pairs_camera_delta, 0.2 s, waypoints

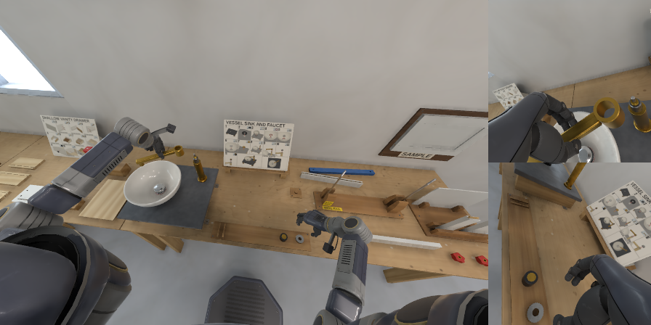R 283 300 740, 0 65 76, -66 -57 49, 54, tips 15 12 124, 23 81 125, 6 81 125, -10 41 66, -22 39 60. L -358 -38 707, 0 65 76, 40 69 -60, 16, tips 15 -31 124, 23 -62 125, 7 -62 125, -9 -40 59, -20 -38 54. Base. Camera 1679, 0 -65 -76

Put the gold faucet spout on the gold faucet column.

R: position x=-1 y=+0 z=-1 grip=-1 thumb thumb_x=+0 thumb_y=-1 thumb_z=+0 index index_x=+0 index_y=+0 index_z=+0 middle middle_x=+0 middle_y=+0 middle_z=-1 ring ring_x=+0 ring_y=+0 ring_z=+0 little little_x=+0 little_y=+0 little_z=+0 | L: position x=-1 y=-1 z=+1 rotation rx=+0.0 ry=+0.0 rz=-0.1 grip=-15 thumb thumb_x=+3 thumb_y=-28 thumb_z=-11 index index_x=-2 index_y=+14 index_z=-5 middle middle_x=-1 middle_y=+14 middle_z=-6 ring ring_x=+0 ring_y=+0 ring_z=+0 little little_x=+1 little_y=+0 little_z=+0 | base forward=+0 left=+0 turn_left=+0.0
